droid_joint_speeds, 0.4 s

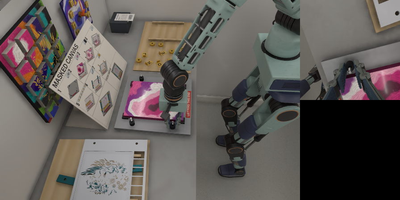R joints -35 44 -1 99 2 37 -56, 452 289 47, 0 0 -100, 100 -2 0, 21. Torso joints 426. Base. Camera 446 759 799, 11 -61 -78, -99 -11 -6

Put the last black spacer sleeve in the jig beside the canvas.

[0.00, 0.00, 0.00, 0.00, 0.00, 0.00, 0.00, 0.77, 0.000, 0.000, 0.000, 0.000]
